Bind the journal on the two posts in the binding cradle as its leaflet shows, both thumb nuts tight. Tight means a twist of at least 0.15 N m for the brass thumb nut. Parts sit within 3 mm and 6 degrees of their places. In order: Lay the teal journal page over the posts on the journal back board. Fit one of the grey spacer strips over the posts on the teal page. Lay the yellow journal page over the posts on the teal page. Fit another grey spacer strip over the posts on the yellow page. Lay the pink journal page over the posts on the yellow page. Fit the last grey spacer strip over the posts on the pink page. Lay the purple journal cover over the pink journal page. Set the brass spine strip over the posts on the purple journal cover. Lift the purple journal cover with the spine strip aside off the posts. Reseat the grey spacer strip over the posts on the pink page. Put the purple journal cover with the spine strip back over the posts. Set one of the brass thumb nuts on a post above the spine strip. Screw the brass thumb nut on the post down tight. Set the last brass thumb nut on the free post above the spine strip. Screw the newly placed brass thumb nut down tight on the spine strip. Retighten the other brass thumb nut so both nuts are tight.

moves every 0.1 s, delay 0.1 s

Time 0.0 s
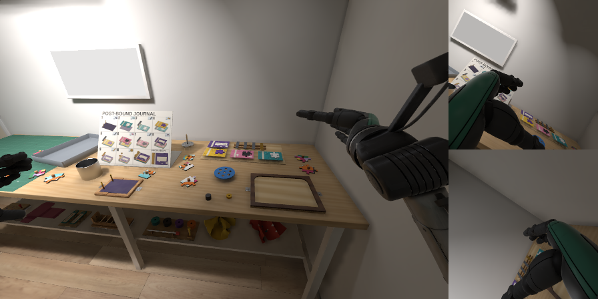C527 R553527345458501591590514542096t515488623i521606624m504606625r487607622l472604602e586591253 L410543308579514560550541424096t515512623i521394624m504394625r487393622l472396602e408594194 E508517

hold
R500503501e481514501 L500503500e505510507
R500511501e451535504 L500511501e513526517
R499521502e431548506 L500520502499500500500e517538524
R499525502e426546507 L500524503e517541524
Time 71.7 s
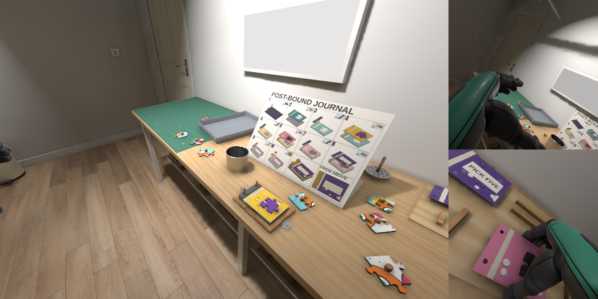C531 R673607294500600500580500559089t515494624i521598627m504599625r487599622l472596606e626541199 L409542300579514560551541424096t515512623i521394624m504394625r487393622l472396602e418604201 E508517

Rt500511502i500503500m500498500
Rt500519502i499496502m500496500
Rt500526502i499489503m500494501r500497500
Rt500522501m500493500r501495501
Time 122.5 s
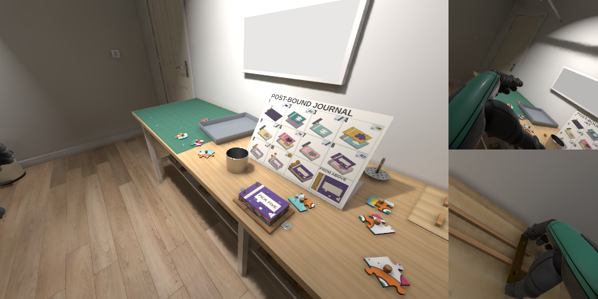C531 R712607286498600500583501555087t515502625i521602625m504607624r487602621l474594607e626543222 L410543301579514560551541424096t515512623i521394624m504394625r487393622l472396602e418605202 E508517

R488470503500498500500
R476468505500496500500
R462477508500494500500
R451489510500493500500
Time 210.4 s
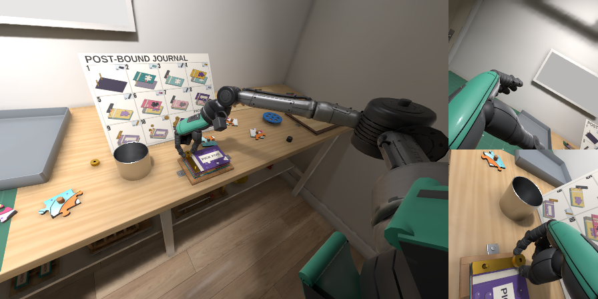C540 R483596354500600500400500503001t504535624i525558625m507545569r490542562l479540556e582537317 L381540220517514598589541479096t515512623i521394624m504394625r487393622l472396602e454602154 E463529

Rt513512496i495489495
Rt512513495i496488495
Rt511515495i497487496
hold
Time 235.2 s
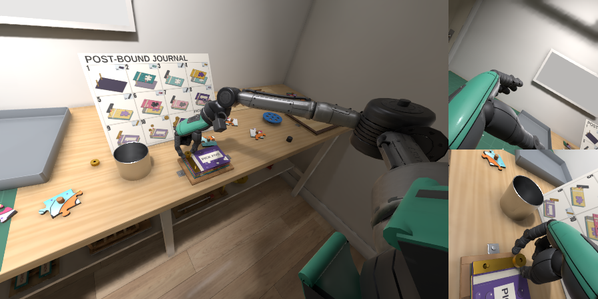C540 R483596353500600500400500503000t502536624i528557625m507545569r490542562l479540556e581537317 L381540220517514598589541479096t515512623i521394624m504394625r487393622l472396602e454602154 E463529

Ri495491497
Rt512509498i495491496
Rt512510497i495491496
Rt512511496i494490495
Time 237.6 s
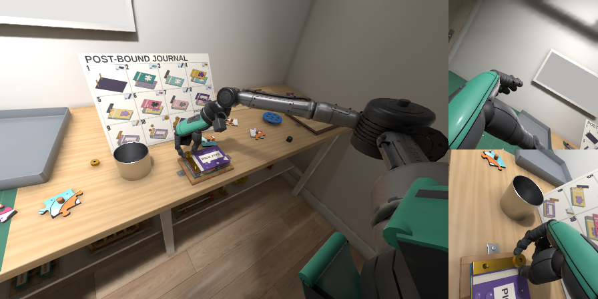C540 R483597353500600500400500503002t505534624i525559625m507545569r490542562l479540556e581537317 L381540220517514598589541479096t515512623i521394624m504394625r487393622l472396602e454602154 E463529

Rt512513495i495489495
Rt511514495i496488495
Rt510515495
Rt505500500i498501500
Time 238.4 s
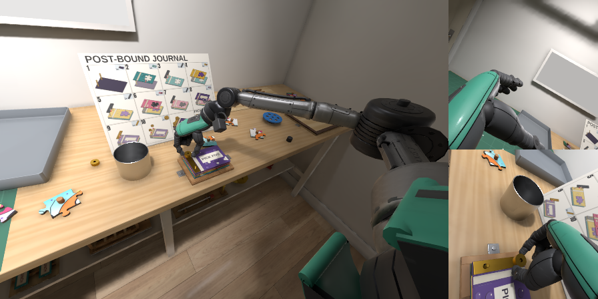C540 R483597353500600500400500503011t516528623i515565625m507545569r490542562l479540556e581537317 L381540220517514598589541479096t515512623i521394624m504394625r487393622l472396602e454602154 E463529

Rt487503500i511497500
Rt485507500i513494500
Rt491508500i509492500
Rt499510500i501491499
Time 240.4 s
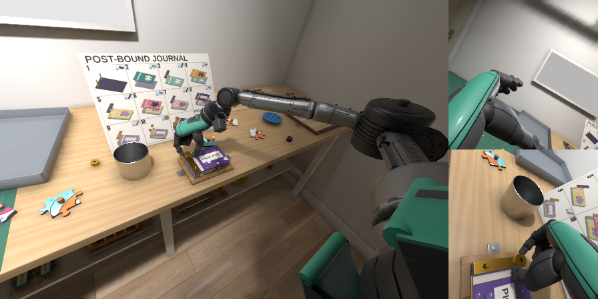C540 R483597353500600500400500503012t516528623i515566625m507545569r490542562l479540556e581537317 L381540220517514598589541479096t515512623i521394624m504394625r487393622l472396602e454602154 E463529

Rt486505500i514495500
Rt488507500i512493500
Rt496509500i504492499
Rt505512499i497489497
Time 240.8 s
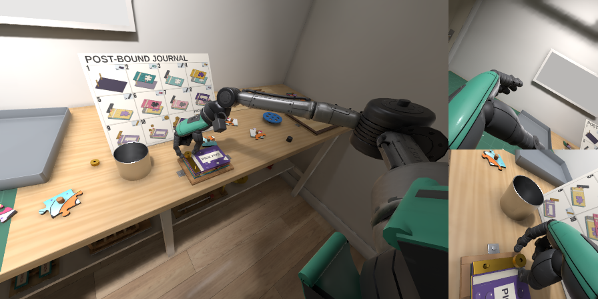C540 R483597353500600500400500503008t502531624i529563625m507545569r490542562l479540556e581537317 L381540220517514598589541479096t515512623i521394624m504394625r487393622l472396602e454602154 E463529

Rt511514498i493486496
Rt512509499i494490497
R500500499
Rt511508498i494491496
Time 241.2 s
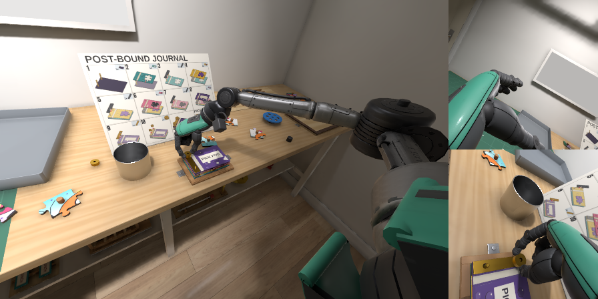C540 R483597353500600500400500503000t503536624i527557625m507545569r490542562l479540556e581537317 L381540220517514598589541479096t515512623i521394624m504394625r487393622l472396602e454602154 E463529

Rt512509497
Rt513510497i495490496
Rt513511496i495490495
Rt513513495i495489495
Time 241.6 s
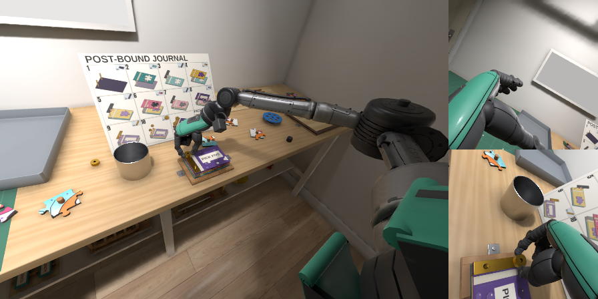C540 R483597353500600500400500503004t506533624i523559625m507545569r490542562l479540556e582537317 L381540220517514598589541479096t515512623i521394624m504394625r487393622l472396602e454602154 E463529

Ri496488495
Rt510515495i498487496
Rt504500500i498501500
Rt503497500i499504500
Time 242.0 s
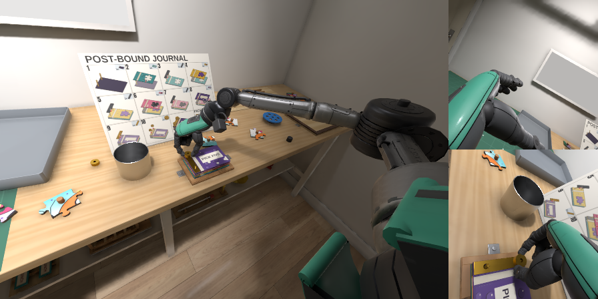C540 R483597353500600500400500503007t514531624i516562625m507545569r490542562l479540556e582537317 L381540220517514598589541479096t515512623i521394624m504394625r487393622l472396602e454602154 E463529

Rt502496500i499505500
Rt498497500i501503500
Rt491499500i507500500
Rt486503500i512496500
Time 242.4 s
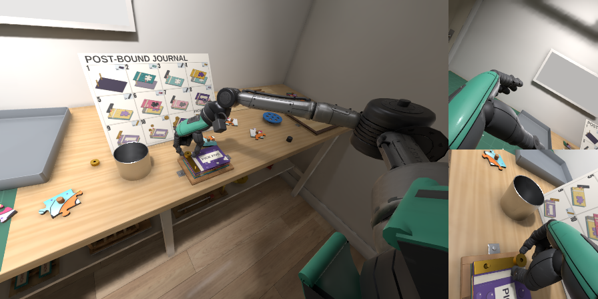C540 R483597353500600500400500503013t516527624i515567625m507545569r490542562l479540556e582537317 L381540220517514598589541479096t515512623i521394624m504394625r487393622l472396602e454602154 E463529

Rt486507500i513493500
Rt492508499i507493499
Rt502511499i500490498
Rt509513498i494487496
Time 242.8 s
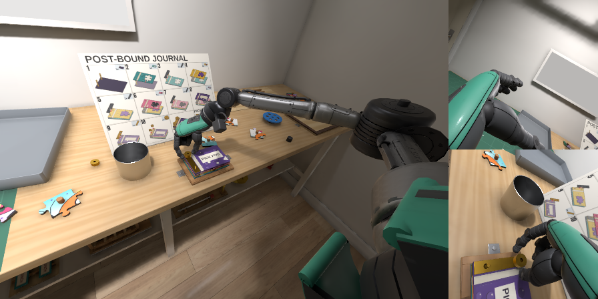C540 R483597353500600500400500503005t500533624i529561625m507545569r490542562l479540556e582537317 L381540220517514598589541479096t515512623i521394624m504394625r487393622l472396602e454602154 E463529

Rt511513498i494487496
Rt512508499i495491497
Ri495491497
Rt512509498i494491496
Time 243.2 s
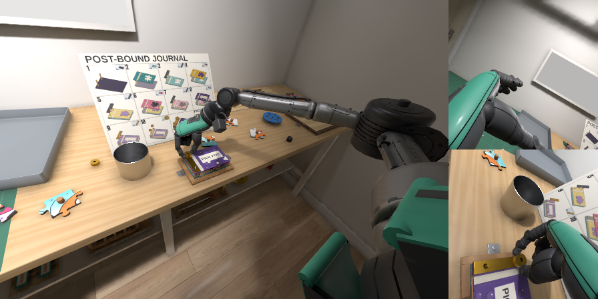C540 R483597353500600500400500503000t504536624i527557625m507545569r490542562l479540556e581537317 L381540220517514598589541479096t515512623i521394624m504394625r487393622l472396602e454602154 E463529

Rt512510497i494491496
Rt513511496i494490495
Rt513512495i495489495
Rt512513495i496488495
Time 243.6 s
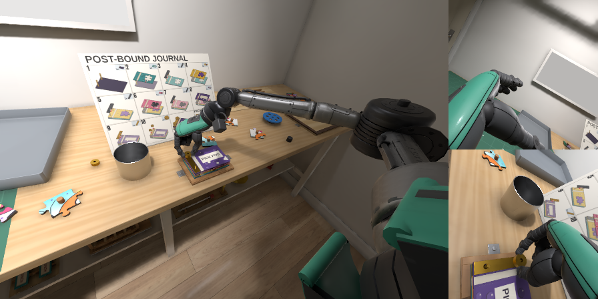C540 R483597353500600500400500503005t508532624i521561625m507545569r490542562l479540556e581537317 L381540220517514598589541479096t515512623i521394624m504394625r487393622l472396602e454602154 E463529

Rt510515495i498487496
hold
Rt503499499i499502500
Rt502496500i499505500
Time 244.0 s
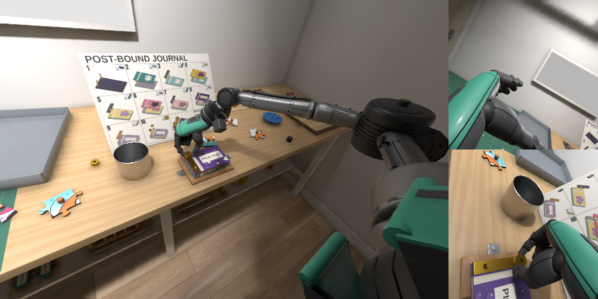C540 R483597353500600500400500503008t515531624i516563625m507545569r490542562l479540556e581537317 L381540220517514598589541479096t515512623i521394624m504394625r487393622l472396602e454602154 E463529

Rt500496500
Rt494498500i504502500
Rt488502500i511498500
Rt485506500i514494500
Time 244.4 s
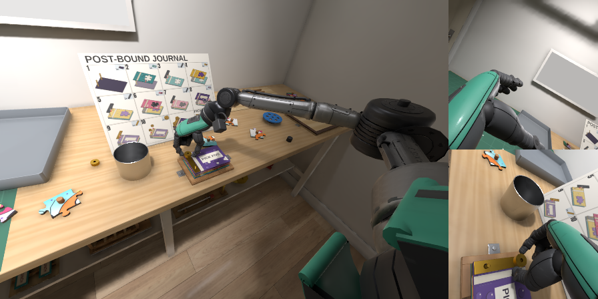C540 R483597353500600500400500503013t513527624i518567625m507545569r490542562l479540556e581537317 L381540220517514598589541479096t515512623i521394624m504394625r487393622l472396602e454602154 E463529

Rt489508500i510493500
Rt498509500i503492499
Rt507512499i496489497
Rt511513498i493486496
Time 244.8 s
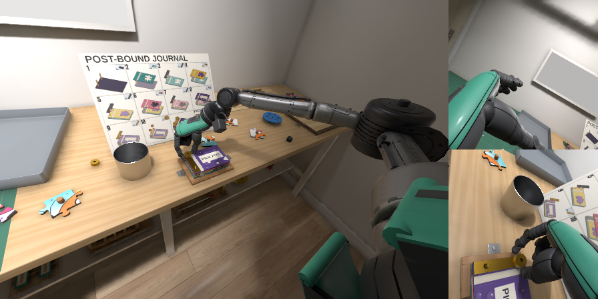C540 R483597353500600500400500503001t501536624i529558625m507545569r490542562l479540556e582537317 L381540220517514598589541479096t515512623i521394624m504394625r487393622l472396602e454602154 E463529

R500500500t512508499i494490497
Rt512508498
Ri495491496
Rt512510497i495490495
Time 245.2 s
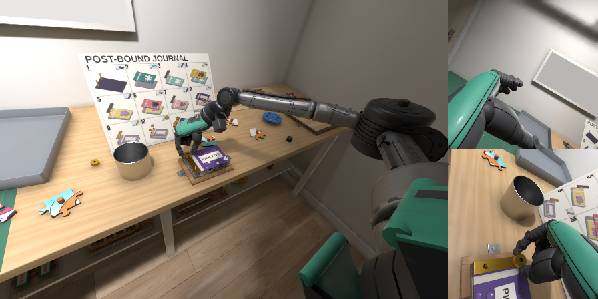C540 R483597353500600500400500503001t504535624i526558626m507545569r490542562l479540556e582537317 L381540220517514598589541479096t515512623i521394624m504394625r487393622l472396602e454602154 E463529

Rt512511496i494490495
Rt512512496i494489495
Rt513513495
Ri497488495
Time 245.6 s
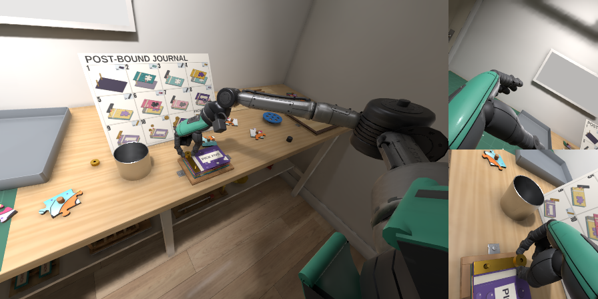C540 R483597353500600500400500503006t508532624i519561625m507545569r490542562l479540556e581537317 L381540220517514598589541479096t515512623i521394624m504394625r487393622l472396602e454602154 E463529

Rt510515495i499487496
Rt504500500i498501500
Rt502497500i499504500
Rt501496500i499504500
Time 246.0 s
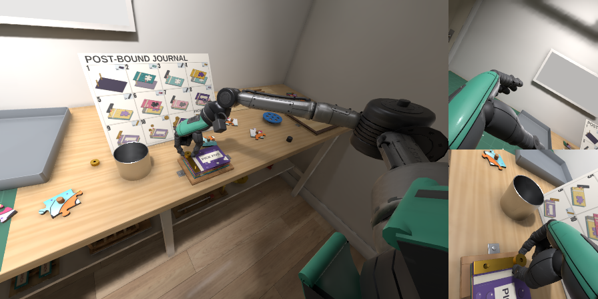C540 R483597353500600500400500503009t515530624i515564626m507545569r490542562l479540556e581537317 L381540220517514598589541479096t515512623i521394624m504394625r487393622l472396602e454602154 E463529

Rt497497499i502503499
Rt490500500i508500500
Rt486504500i513496500
Rt486507500i512493500
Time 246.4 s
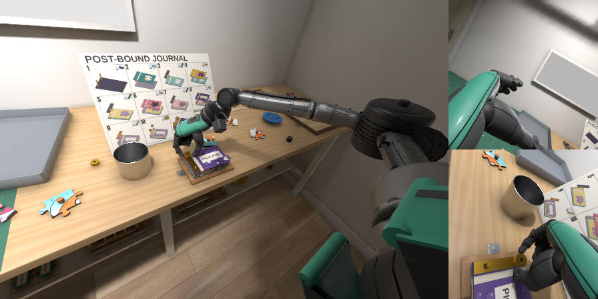C540 R483597353500600500400500503013t510528624i521566625m507545569r490542562l479540556e581537317 L381540220517514598589541479096t515512623i521394624m504394625r487393622l472396602e454602154 E463529

Rt494508499i506492499
Rt503511499i498490498
Rt510513498i494487496
Rt513509499i494490497
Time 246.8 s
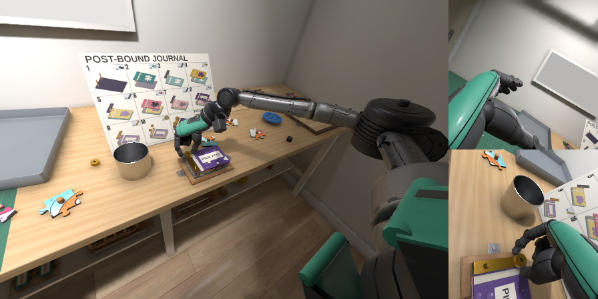C540 R483597353500600500400500503000t502536624i528557624m507545569r490542562l479540556e581537317 L381540220517514598589541479096t515512623i521394624m504394625r487393622l472396602e454602154 E463529

hold
hold
Rt512509497i495491496
Rt512510497i494490496
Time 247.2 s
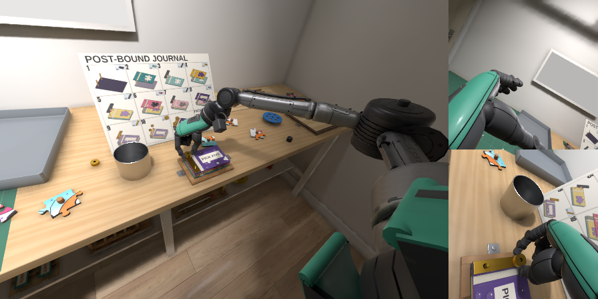C540 R483597353500600500400500503001t504535624i526558625m507545569r490542562l479540556e581537317 L381540220517514598589541479096t515512623i521394624m504394625r487393622l472396602e454602154 E463529

Rt513511496i494490495
Ri495489495
Rt512514495i496488495
Ri498487496
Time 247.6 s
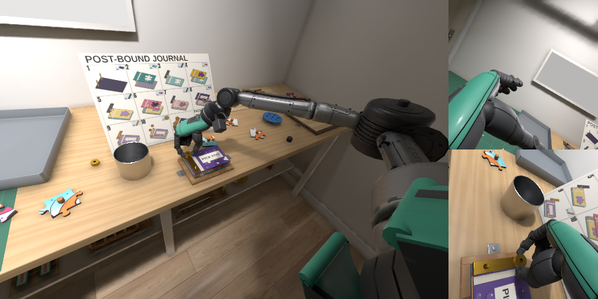C540 R483597353500600500400500503007t510531624i519562625m507545569r490542562l479540556e581537317 L381540220517514598589541479096t515512623i521394624m504394625r487393622l472396602e454602154 E463529

Rt505500499i498501500
Rt503498499i499503500
Rt502496500i499505500
Rt499497500i500503500
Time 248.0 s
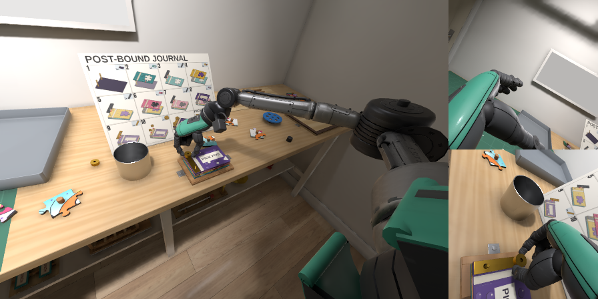C540 R483597353500600500400500503010t516529624i515565625m507545569r490542562l479540556e581537317 L381540220517514598589541479096t515512623i521394624m504394625r487393622l472396602e454602154 E463529

Rt493499500i506501500
Rt487503500i512497500
Rt485506500i513494500
Rt490508500i508493500
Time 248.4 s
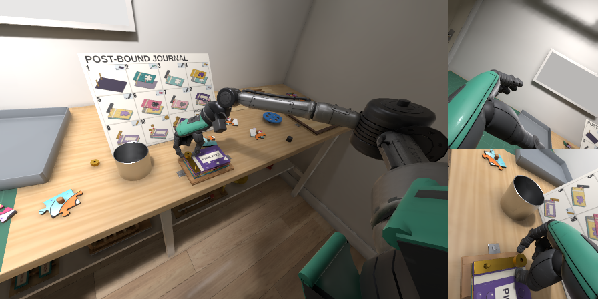C540 R483597353500600500400500503011t507529624i524565625m507545569r490542562l479540556e581537317 L381540220517514598589541479096t515512623i521394624m504394625r487393622l472396602e454602154 E463529

Rt500510499i501491498
Rt508512499i495488497
Rt511513498i493486496
Rt512508499i495491497
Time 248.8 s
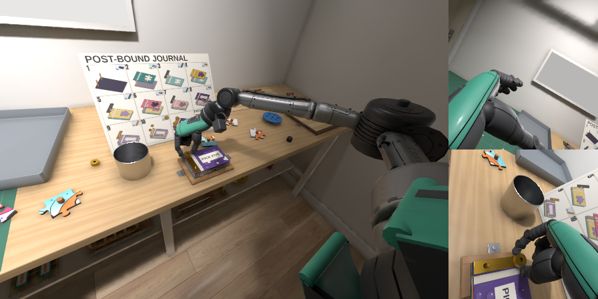C540 R483597353500600500400500503000t502536624i528557625m507545569r490542562l479540556e581537317 L381540220517514598589541479096t515512623i521394624m504394625r487393622l472396602e454602154 E463529

Ri495491496
Rt512509498i495491496
Rt512510497i495490496
Rt513511496i495490495
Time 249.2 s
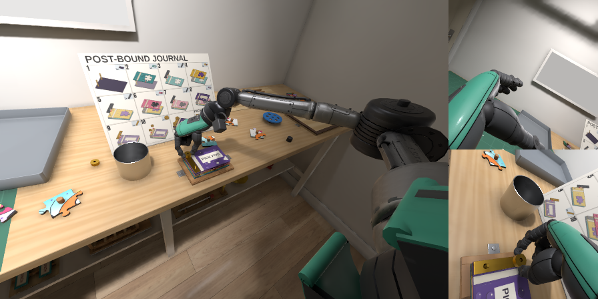C540 R483597353500600500400500503002t505534624i524559625m507545569r490542562l479540556e581537317 L381540220517514598589541479096t515512623i521394624m504394625r487393622l472396602e454602154 E463529

Ri495489495
Rt512513495i495488495
Rt511514495
Ri499487496
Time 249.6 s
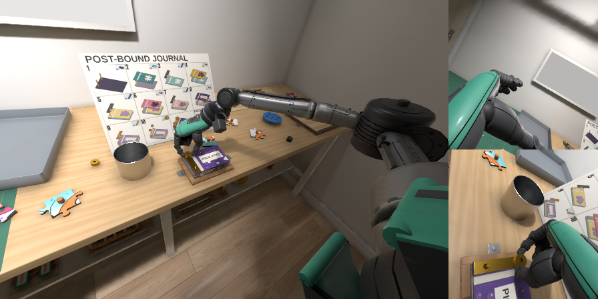C540 R483597353500600500400500503007t511531624i518562625m507545569r490542562l479540556e581537317 L381540220517514598589541479096t515512623i521394624m504394625r487393622l472396602e454602154 E463529

Rt504499499i498502500
Rt502496499i498505500
hold
Rt495498500i503503500
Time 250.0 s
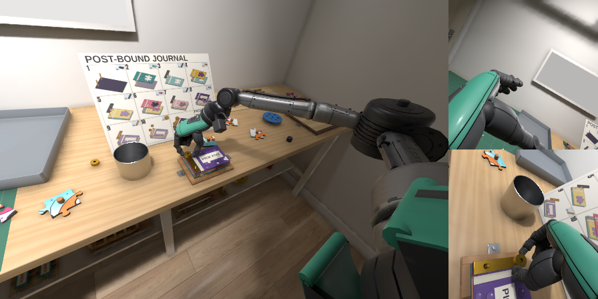C540 R483597353500600500400500503011t516529623i515565625m507545569r490542562l479540556e581537317 L381540220517514598589541479096t515512623i521394624m504394625r487393622l472396602e454602154 E463529

R500500500t489501501i510499500
Rt485505500i514495500
Rt488507500i512493500
Rt496509499i504492499
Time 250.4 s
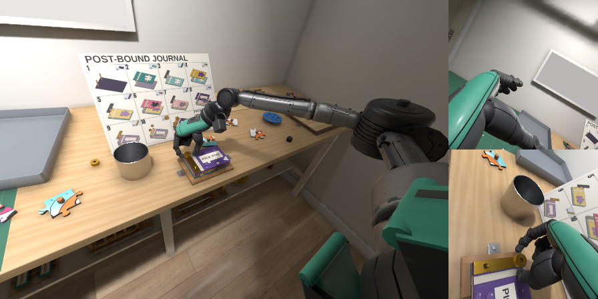C540 R483597353500600500400500503009t503530624i527564625m507545569r490542562l479540556e581537317 L381540220517514598589541479096t515512623i521394624m504394625r487393622l472396602e454602154 E463529

Rt505511499i497489497
Rt510513498i493486496
Rt512509499i494490497
hold
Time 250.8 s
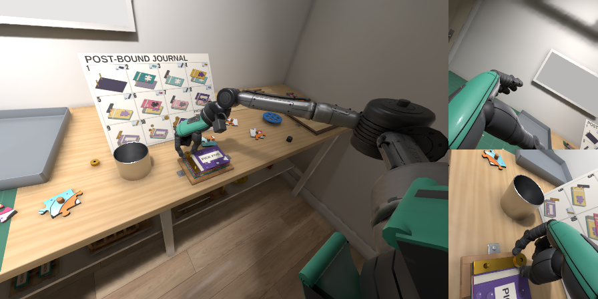C540 R483597353500600500400500503000t503536624i527557625m507545569r490542562l479540556e581537317 L381540220517514598589541479096t515512623i521394624m504394625r487393622l472396602e454602154 E463529

Rt512509498i495491496
Ri495491496
Rt512510496i494491495
Rt513511496
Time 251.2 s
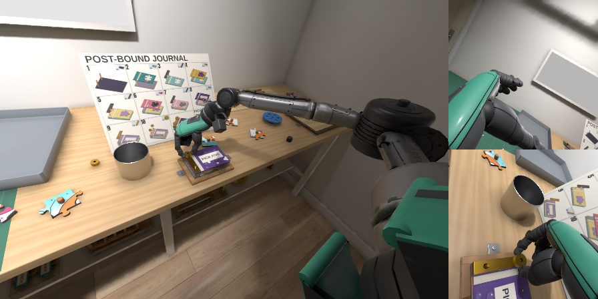C540 R483597353500600500400500503003t505534624i524559625m507545569r490542562l479540556e581537317 L381540220517514598589541479096t515512623i521394624m504394625r487393622l472396602e454602154 E463529

Ri495489495
Rt512514496
Rt510515495i498487496
Rt505500499i498501500
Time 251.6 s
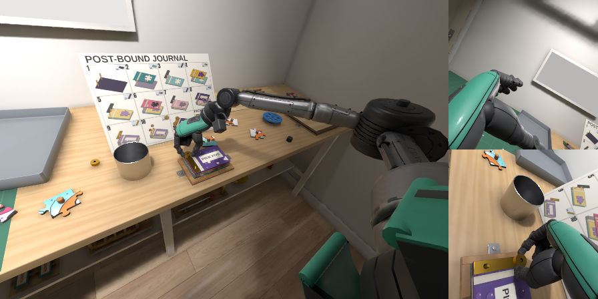C540 R483597353500600500400500503007t513531624i517562625m507545569r490542562l479540556e581537317 L381540220517514598589541479096t515512623i521394624m504394625r487393622l472396602e454602154 E463529

Rt502497499i498503500
Rt502496500i499504500
Rt498497500i501503500
Rt492499500i507501500
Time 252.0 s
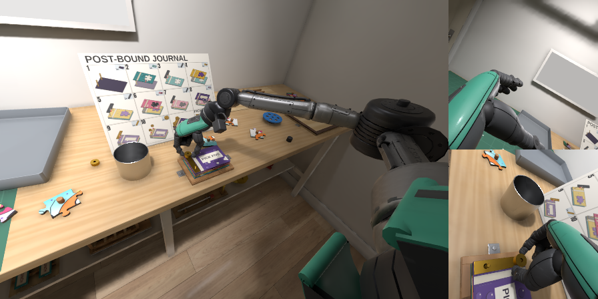C540 R483597353500600500400500503012t516528624i515566625m507545569r490542562l479540556e581537317 L381540220517514598589541479096t515512623i521394624m504394625r487393622l472396602e454602154 E463529

Rt486503500i512497500
Rt486507500i513494500
Rt492508500i507492500
Rt502511499i500490498
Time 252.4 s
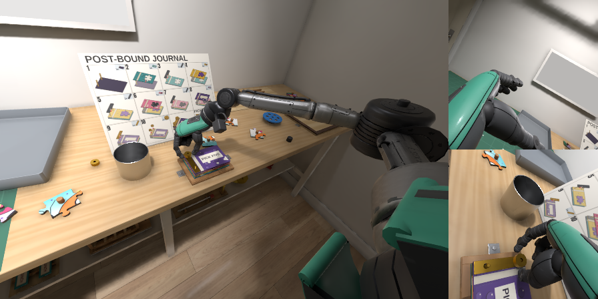C540 R483597353500600500400500503007t501531624i529563625m507545569r490542562l479540556e581537317 L381540220517514598589541479096t515512623i521394624m504394625r487393622l472396602e454602154 E463529

Rt509513498i494487496
Rt510513498i493487496
Rt511508499i494491497
Rt511508498
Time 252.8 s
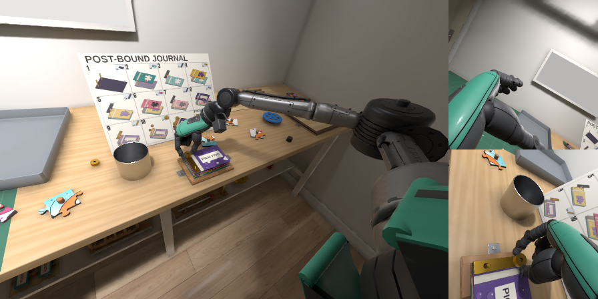C540 R483597353500600500400500503000t503536624i526557625m507545569r490542562l479540556e581537317 L381540220517514598589541479096t515512623i521394624m504394625r487393622l472396602e454602154 E463529

Rt512509498i495491496
Rt512510497
Rt513511496i495490495
Ri495489495
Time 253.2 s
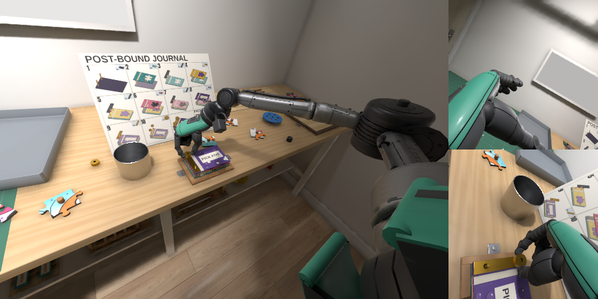C540 R483597353500600500400500503004t506533624i523560626m507545569r490542562l479540556e581537317 L381540220517514598589541479096t515512623i521394624m504394625r487393622l472396602e454602154 E463529

Rt512513495
hold
Rt508515495
Rt503511497i500490497
